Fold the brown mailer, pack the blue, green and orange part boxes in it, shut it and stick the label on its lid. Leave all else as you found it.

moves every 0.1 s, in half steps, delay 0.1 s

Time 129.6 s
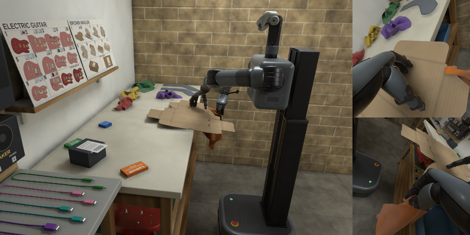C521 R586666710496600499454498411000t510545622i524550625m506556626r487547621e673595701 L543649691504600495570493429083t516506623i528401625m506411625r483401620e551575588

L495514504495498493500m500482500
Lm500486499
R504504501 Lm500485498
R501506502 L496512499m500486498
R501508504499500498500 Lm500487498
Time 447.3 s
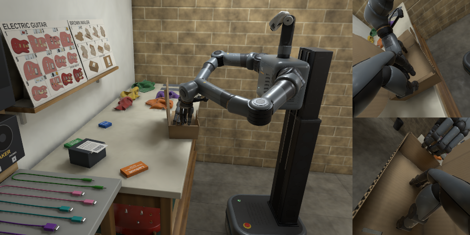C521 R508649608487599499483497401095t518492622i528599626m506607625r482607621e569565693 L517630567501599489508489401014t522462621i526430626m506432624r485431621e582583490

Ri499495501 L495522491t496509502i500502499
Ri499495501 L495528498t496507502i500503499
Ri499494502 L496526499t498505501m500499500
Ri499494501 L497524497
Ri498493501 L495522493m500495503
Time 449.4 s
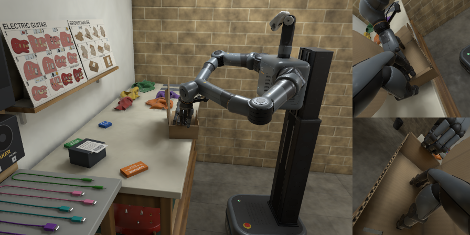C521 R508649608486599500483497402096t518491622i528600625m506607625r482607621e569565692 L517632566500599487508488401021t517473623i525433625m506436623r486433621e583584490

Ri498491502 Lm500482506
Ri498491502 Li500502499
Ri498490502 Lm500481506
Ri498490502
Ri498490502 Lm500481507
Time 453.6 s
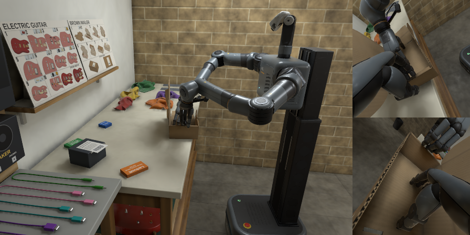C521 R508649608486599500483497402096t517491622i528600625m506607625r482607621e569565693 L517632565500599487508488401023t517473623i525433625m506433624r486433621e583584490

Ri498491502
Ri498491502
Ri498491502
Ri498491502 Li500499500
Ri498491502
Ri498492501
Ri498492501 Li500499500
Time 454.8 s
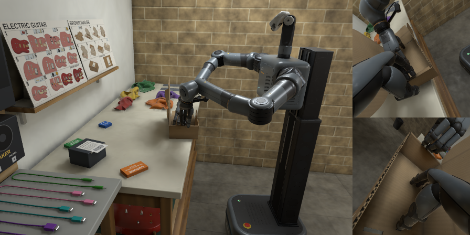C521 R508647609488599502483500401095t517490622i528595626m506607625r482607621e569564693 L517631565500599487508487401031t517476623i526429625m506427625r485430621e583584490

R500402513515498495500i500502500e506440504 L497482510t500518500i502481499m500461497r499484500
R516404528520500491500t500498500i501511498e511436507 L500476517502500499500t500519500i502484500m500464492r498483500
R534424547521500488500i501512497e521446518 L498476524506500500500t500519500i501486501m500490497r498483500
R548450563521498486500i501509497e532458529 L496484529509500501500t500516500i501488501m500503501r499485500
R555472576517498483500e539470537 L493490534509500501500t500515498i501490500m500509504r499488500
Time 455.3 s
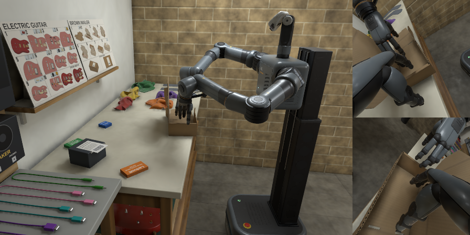C521 R515626619496598518485517403096t517487622i529604624m506607625r482607621e575549698 L516626570501600491508491401092t517503624i528402625m506387622r483404621e580583492

R559486583514498485500e547478543 L495496538509500501500t500510498i501493499r499492500
R560494585511496490500 L496500542i501495498r499493500
R563500586509494495500 L499504545503502503500m500501500
R563502586508496497500 L499506545503502503500m500501500
R563504586508496497500 L500508547503502503500
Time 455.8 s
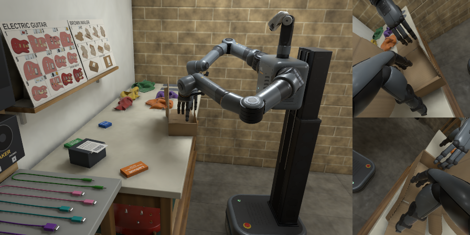C521 R531624643502596527490527404096t517487622i529606623m506607625r482607621e592545711 L515626582500600496507496400096t517513622i529398625m506393624r482393621e576586497

R563504586508496497500 L498506547503502503500
R561504587508496497500 L498506547505502502500
R561502587508496497500 L497506546505502502500
R557502575506496498500 L499510549503502503500
R535502545 L500526559e481510536
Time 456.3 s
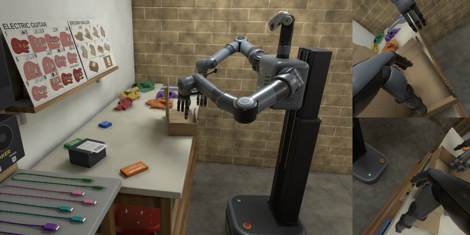C521 R548624666501594533494533406096t517487622i529606623m506607625r482607621e615543720 L514628595497600499505500400096t517513622i529398625m506393624r482393621e572588505

L498544566e480514545
R500502500501500497500 L496552572
R497502499 L497556569
L499560562
L501560551
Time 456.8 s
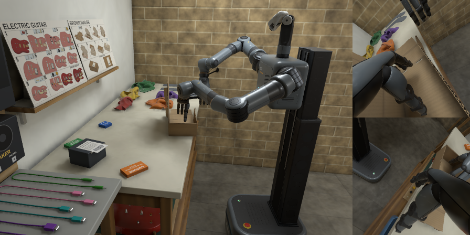C521 R549625667502594534494534406096t517487622i529606623m506607625r482607621e616543720 L514642614497600499505499400096t517513622i529398625m506393624r482393621e567594519

L501538527
hold
L499500498
hold
hold
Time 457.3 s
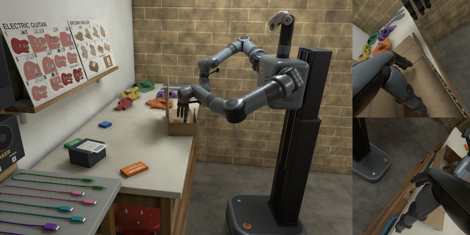C521 R549624667502594534494534406096t517487622i529606623m506607625r482607621e616543720 L514647618497600500505500400096t517513622i529398625m506393624r482393621e567596522

hold
R501502502 L502500499
L504498499
hold
L503498501
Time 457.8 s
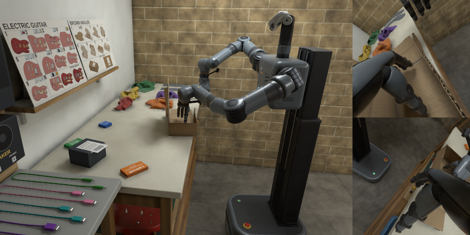C521 R549625668502594534494534406096t517487622i529606623m506607625r482607621e616543720 L514646618497600500505500400096t517513622i529398625m506393624r482393621e567596522

hold
hold
Rt513506502i501508497m500511498r499511496
Rt518513502i501512495m500515496r499515494
Rt517525503i501508496m500515495r499515493
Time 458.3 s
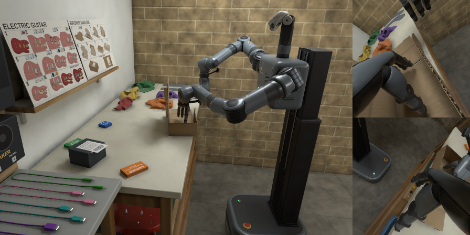C521 R549625668502594534494534406096t528493624i530613620m506616623r481616618e616543720 L514646618497600500505500400096t517513622i529398625m506393624r482393621e567596522

Rt508535502i501506497m500515494r499514492
Rt502537497i501506496m500515492r499513491
Rt500537493i501506497m500514492r499513490
Rt500536488i501506497m500513492r499512489
Rt500532485i501506496r499511490
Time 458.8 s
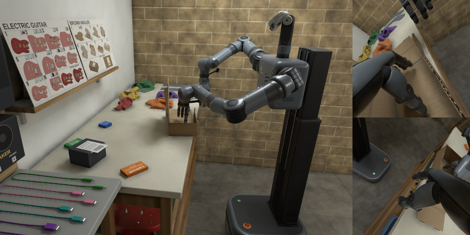C521 R549625668502594534494534406068t536545620i531620617m506638612r479637604e616543720 L514646618497600500505500400096t517513622i529398625m506393624r482393621e567596522

Rt500529482i501506496m500507496
Rt500521483i501506496m500506496r500504496
Rt499515485m500505496
Rt499509488i501506496m500505496
R501502502502500499500t499506489i501505495m500504496 L499500504
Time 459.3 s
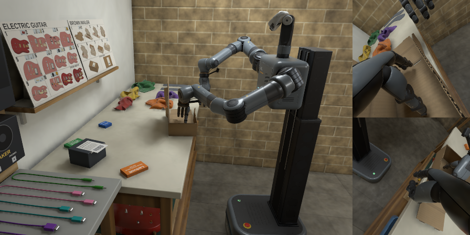C521 R549625668502594534494534406043t535578596i531627612m506648606r478644597e616543720 L514646618497600500505500400096t517513622i529398625m506393624r482393621e567596522

R497516514506498500500t500504492i501505496m500504497 L493504528
R495532527510498499500t500502495i501505496m500503497 L490510548
R494540530510498499500i501505495 L491520539500498500500
R492542526509500501500i501505495 L496526518
R494544513507500502500i501505495 L499528503
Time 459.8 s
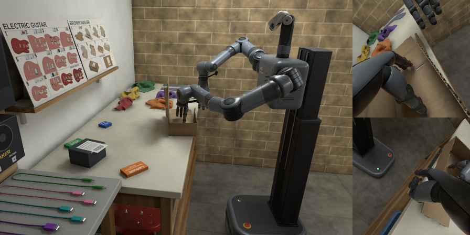C521 R548633674502591541495541409044t535582588i532632608m506653601r478644597e613545720 L513650626497600499506499400096t517513622i529398625m506393624r482393621e566597530

R494544500 L501526497
R480528499i501505495e472506493 L501520497
R465514502i501505495 Li501495498
R454506502i501505495 L499518498m500501501
R454504497i501505495 Li501494498
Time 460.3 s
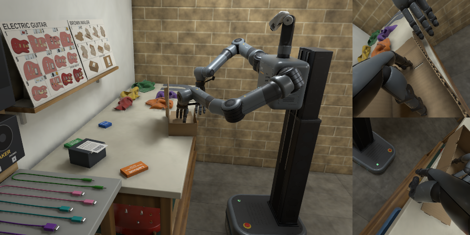C521 R541640674502591542495542410046t535582588i533636604m506653601r478644597e605547718 L513652626496600502506502400096t517514622i529397625m506393624r482393621e566598530

R457502492i501505495 Li501493498m500501502
R459502491i501505495 Lt500499501
R473502495i501504495 Li500498500
R489500500500500500500i500504495 Li500501500
R496500501i500501498 Lt500498501
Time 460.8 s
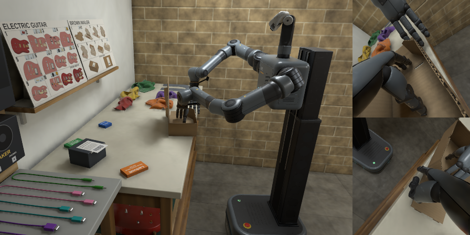C521 R534640672502591542496542410050t535582588i533643596m506653601r478644597e599549716 L513652626496600502506502400096t517514622i529393623m506393624r482393621e566599530

Rr500501499
Ri500499501
Rr500502498
hold
Rr500502497
R494502500 Lt500498501
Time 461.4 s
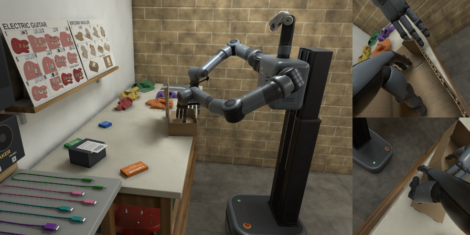C521 R534640673502590543496543410050t535582588i533643596m506653601r478644597e599549716 L513652626496600502506502400096t517513622i529394623m506393624r482393621e566599530

Rt500500501
Rt500500502
R496502501t500500503r500501499
Rt500500503r500501500 Lt500497501
Rt500500503r500500501
R491502499r500499501
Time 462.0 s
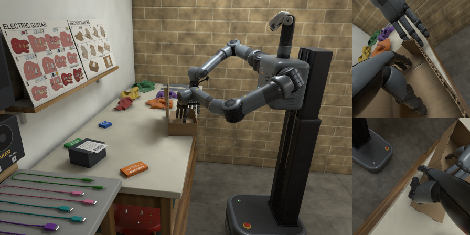C521 R533640673502590543496543410050t535581591i533643596m506653601r478645597e598549716 L513652626496600502506502400096t517513622i529394623m506393625r482393621e566599530

R481502494r500499501
R480502492r500503496
Rr500503495
R509496514t500500499r500504494
R538484540r500503494
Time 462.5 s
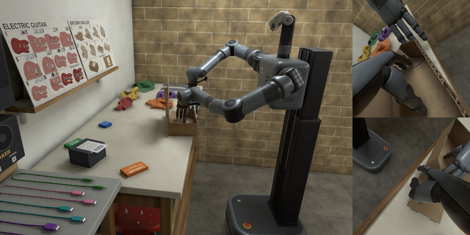C521 R531639671502591542496543410050t535581593i533643596m506653601r478645596e597549715 L513652626496600502506502400096t517513622i529394623m506393625r482393621e566598530

R535472556t500500498r500502497
R499460556497502499500r500499502 Lt500497501
R453464540495506498500r500497505
R419478518493510498500e455498482
R403490503492512501500
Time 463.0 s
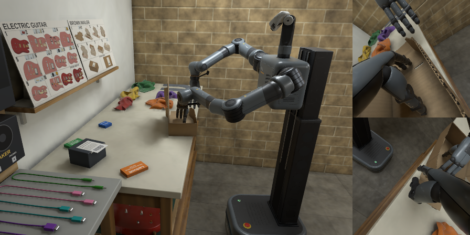C521 R530631683503592540493540408050t535582591i533643597m506653601r478645595e601546717 L513652626495600502506502400096t517513622i529394623m506393625r482393621e566598530

R400492500492512501500t500500501
R406498498490514501500
R411506494486522503500t500500501
R416514490483528506500t500500501e451520469 Lt501497501
R417518487481528507500
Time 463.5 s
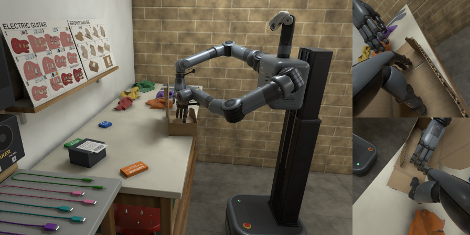C521 R505630681507596528477529407050t535581592i533643597m506653601r478644597e584552708 L513652626496600502506502400096t517513622i529394623m506393625r482393621e566598530

R415522484483526506500
R416530479484524508500
R434548477487516507500
R468574477495508504500t500500499 Lm500502501
R503570484503500501500e490520491
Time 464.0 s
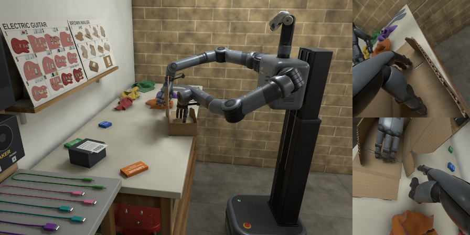C521 R485638675506599512457514411050t535581592i533643597m506653601r478644597e573563697 L513652626496600502506502400096t517513622i529394623m506392625r482393621e566598530

R532534495509496497500e511488513
R547504500513494495500 Lt500497501
R552496498513492495500
R552496492513492495500
R550494486514492493500
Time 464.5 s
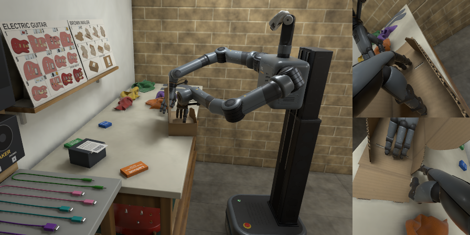C521 R496644674509597523462524411050t535581591i533643596m506653601r478644597e578558703 L513652626496600502506502400096t517513622i529394623m506393624r482393621e566598530

R536494489511494494500
R515498495505496496500
R502502499i500500499
R498504501
Rt500500501i500501498
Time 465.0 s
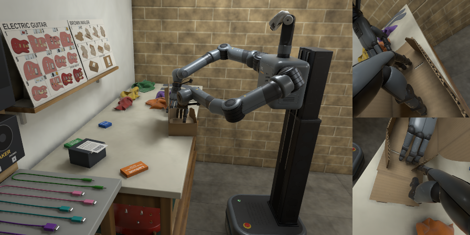C521 R503643672511595529466531411050t535581591i533642596m506653601r478644597e580555705 L513652626496600502506502400096t517513622i529394623m506393624r482393621e566598530

hold
Ri500501499
R489504504498502501500i500498503
R470506511494504502500i499496506 L500518500
R468506511492506503500e488510490 L499506492
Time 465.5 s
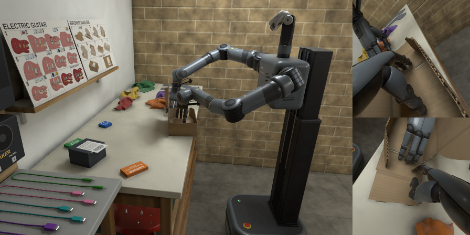C521 R500643673511596527464529411049t535581592i533641598m506653601r478644597e579556704 L513652626496600502506502400096t517513622i529394623m506393624r482393621e566598530

R481504507t500500499e494502494 L499482475t500496501
Ri500502498e497496497 L498472452496496499500
Ri500503496 L498480429498494501500t500501499m500501500
Ri500504495 L501494413498494501500t500503499m500499499
Ri500504495 L498498411501494502500e523492432
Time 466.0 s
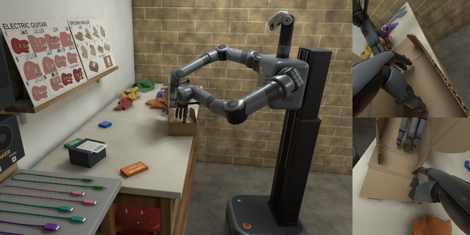C521 R498643673510596525462527411049t535581591i533640600m506653601r478644597e578556703 L512648611496600500510500400096t517510622i529394623m506394625r482393621e569597518

L497506427500496500500
Ri501504494 L498518446498496501500t500501500
Ri500502497 L497524469
L500530487
R511498496506496498500i500502497 L499524498
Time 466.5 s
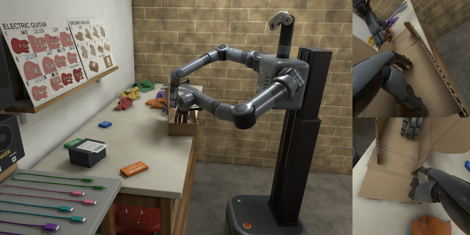C521 R498643673510596525462527411050t535581591i533643597m506653601r478644597e578556703 L511652598494600500513501401096t517513622i529394623m506393624r482393621e574597508

R529492485515490495500
R534488477519484493500i501504494
R532490471518480491500t500500501 Lm500499501
R532492470513480493500
R537496466504486494500i501504494
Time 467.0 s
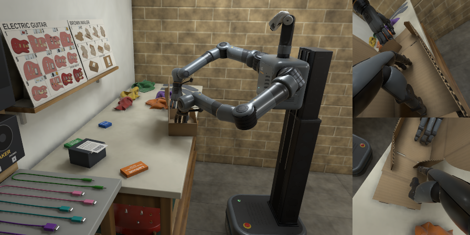C521 R507640668510591540477542412050t535581592i533644595m506653601r478644597e579552702 L511652598494600501513502401096t517513622i529394623m506393624r482393621e574598508

R535498462500490494500
R525500457500490494500 Lm500499501
R508500450498490494500i501504494
R491500446498490494500t500500499i500502497m500501499e470502468 Lm500498501
R480500445i500500499m500501500 Lm500498502
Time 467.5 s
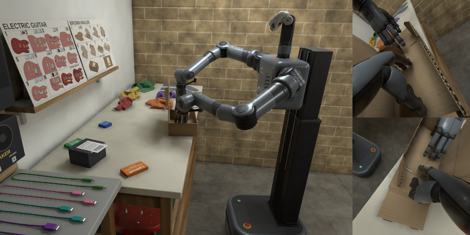C521 R512640655511590541488542410052t535581592i534647592m506652602r478643598e576551699 L511652598493600501513502401096t517513622i529394623m506394624r482393621e574598508

R473500448499498498500i500499502m500501500
R478502461r500503497 Lt500499500
R488504483m500500499 L500520500
Ri500499501m500501498 Lm500498500
Ri500498502m500502497
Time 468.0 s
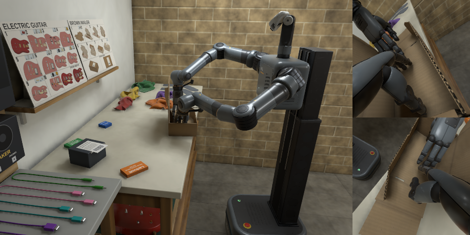C521 R509640647511590541489542410051t535581591i534645594m506652603r478645596e571552693 L511652598493600502512503401096t517513622i529394623m506393625r482393621e574598508

Ri500498502m500504494 Lt501499501
Rr500499501
Ri500499501r500498502
R496502501 Lm500498500
Rr500498501
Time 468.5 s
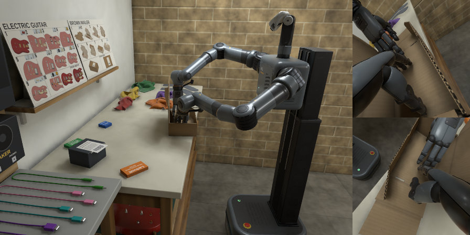C521 R509640647511590541489542410050t535581591i533643596m506653602r478643598e571552694 L511652598493600502512502401096t517513622i529394623m506393625r482393621e574598508

Rt500500501r500499500
Rr500501499 Lt501498500
Rr500503498
Rr500501500
Rr500502498
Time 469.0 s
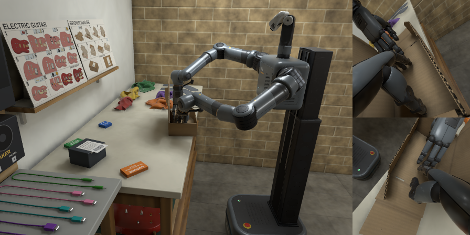C521 R509640647511590541489542410050t535581592i533643596m506653602r478644598e571552694 L511652598493600501512502401096t517513621i529394623m506393624r482393621e574598508

Lt501497501
Rt500500499r500502497
Lt501496501
Rr500502497 Lt501495501
Rr500501498 Lt501495501
Rr500499500 Lt501495501
